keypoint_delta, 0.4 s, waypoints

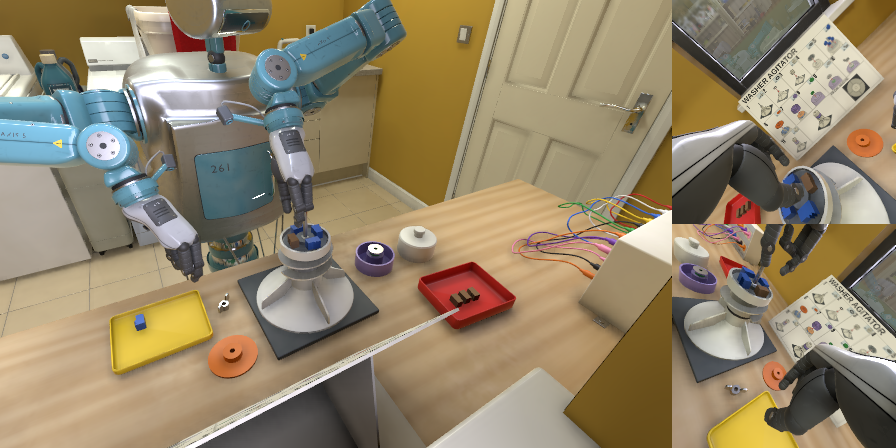R -244 404 444, -2 100 4, 81 5 -59, 17, tips 15 24 124, 15 70 125, 7 43 74. L -60 308 489, 0 100 0, -49 0 87, 17, tips 15 -24 124, 15 -70 125, 7 -43 74. Base. Camera 1328, 2 56 83, 100 -4 0

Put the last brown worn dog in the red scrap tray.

R436551465496492539487503519t500500500i500499500m500500500 L500548501502500495498500503t500498500i500503500m500500500 B500500500
